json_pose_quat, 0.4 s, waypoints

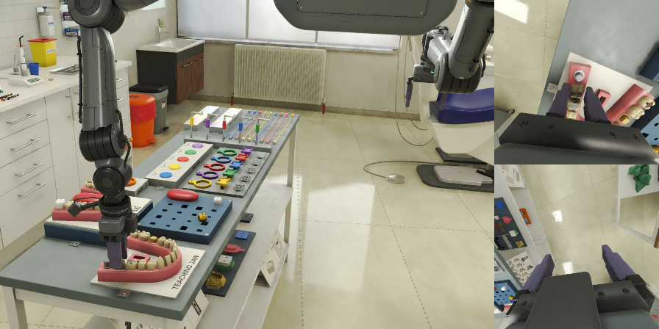R 605 -213 305, 0 0 -100, 0 -100 0, 94. L -136 488 55, 0 1 -100, 98 19 0, 31. Base. Camera -1032 -28 690, 91 22 -37, 24 -97 3
{"right": {"position": [0.605, -0.213, 0.305], "rotation": [0.000, 1.000, 0.000, 0.000], "gripper": 0.094}, "left": {"position": [-0.136, 0.488, 0.055], "rotation": [0.005, -0.635, -0.772, -0.003], "gripper": 0.031}, "base": [0.000, 0.000, 0.000]}

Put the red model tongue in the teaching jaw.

{"left": {"position": [-0.079, 0.488, 0.075], "rotation": [0.003, -0.637, -0.771, -0.003], "gripper": 0.066}}
